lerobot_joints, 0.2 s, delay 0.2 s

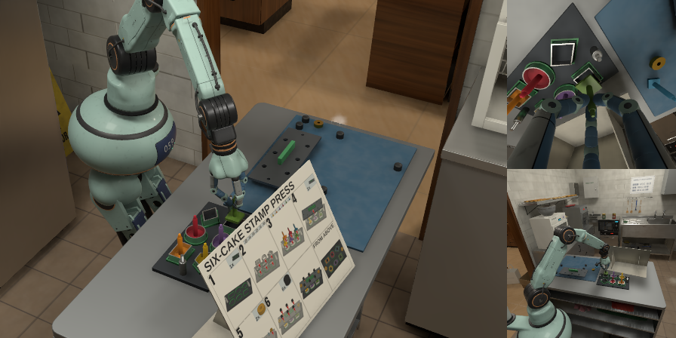R joints 43 31 93 13 43 -63, 436 -377 107, 18 -6 -98, 96 22 17, 7, tips 0 -12 145, 10 5 146, -9 5 146. Torso joints 303. Base. Camera 859 -1611 1211, -23 76 -61, 95 30 2
{"j1.pos": 42.7, "j2.pos": 30.9, "j3.pos": 92.5, "j4.pos": 12.8, "j5.pos": 42.8, "j6.pos": -63.2, "grip.pos": 5, "thumb_x.pos": 0.0, "thumb_y.pos": -11.9, "thumb_z.pos": 145.4, "index_x.pos": 10.0, "index_y.pos": 5.1, "index_z.pos": 145.9, "middle_x.pos": -9.5, "middle_y.pos": 5.1, "middle_z.pos": 145.9, "t1.pos": 303.0, "forward.pos": 0.0, "left.pos": 0.0, "turn_left.pos": 0.0}

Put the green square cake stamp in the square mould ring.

{"j1.pos": 42.7, "j2.pos": 32.2, "j3.pos": 92.2, "j4.pos": 12.8, "j5.pos": 42.5, "j6.pos": -62.7, "grip.pos": 0, "thumb_x.pos": 0.0, "thumb_y.pos": -0.9, "thumb_z.pos": 139.3, "index_x.pos": -5.4, "index_y.pos": -3.3, "index_z.pos": 135.7, "middle_x.pos": 5.4, "middle_y.pos": -2.1, "middle_z.pos": 136.9, "t1.pos": 302.9, "forward.pos": 0.0, "left.pos": 0.0, "turn_left.pos": 0.0}
